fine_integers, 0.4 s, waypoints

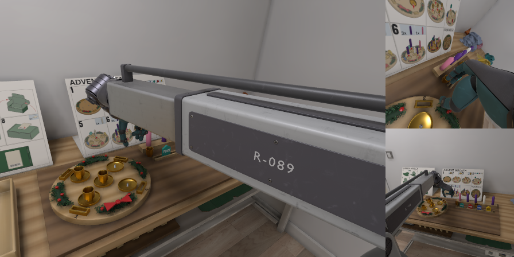R 782 60 109, 0 0 -100, 39 -92 0, 43, tips 15 18 122, 24 76 123, 6 76 123, -9 31 79, -18 32 70. Base. Camera 126 279 493, 73 -53 -43, -54 -84 10
78200,6037,10930,-30752,-6221,-18,4283,1513,1850,12227,2378,7623,12303,639,7643,12321,-864,3145,7851,-1800,3223,6993,0,0,0

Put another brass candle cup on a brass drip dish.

79627,-595,8005,-31173,-3933,9,4270,1521,1824,12190,2378,7617,12305,663,7649,12325,-862,3132,7760,-1784,3246,7055,-13,-11,-3
